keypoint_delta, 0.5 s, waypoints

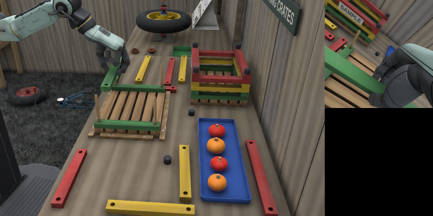R -172 457 1025, 0 100 1, 100 0 -7, 24, tips 19 33 149, 31 76 150, 8 77 150, -14 52 67. Base. Camera 1483, 0 52 86, 100 0 0

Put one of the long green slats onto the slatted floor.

R482494461515500499485500500t502521494i499488496m499490496r500500500
